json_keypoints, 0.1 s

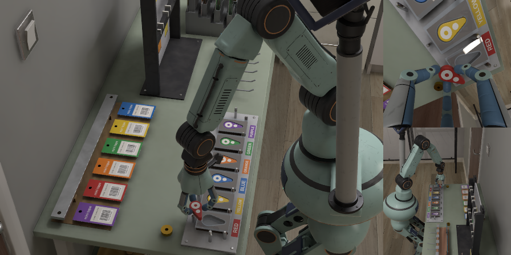R 282 246 868, 0 0 -100, -47 88 0, 33, tips 0 -25 146, 21 12 147, -21 12 147. Base. Camera 87 1254 2121, 15 -71 -68, -98 -20 0
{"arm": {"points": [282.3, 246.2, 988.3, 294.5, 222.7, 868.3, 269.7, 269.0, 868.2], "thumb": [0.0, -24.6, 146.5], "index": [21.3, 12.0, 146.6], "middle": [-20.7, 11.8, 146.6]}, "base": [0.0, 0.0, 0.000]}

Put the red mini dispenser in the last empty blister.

{"arm": {"points": [269.6, 249.5, 988.5, 284.4, 238.8, 868.4, 254.2, 261.4, 868.6], "thumb": [0.0, -22.9, 146.1], "index": [17.6, 10.2, 145.1], "middle": [-17.1, 10.2, 145.2]}, "base": [0.1, 0.0, 0.000]}
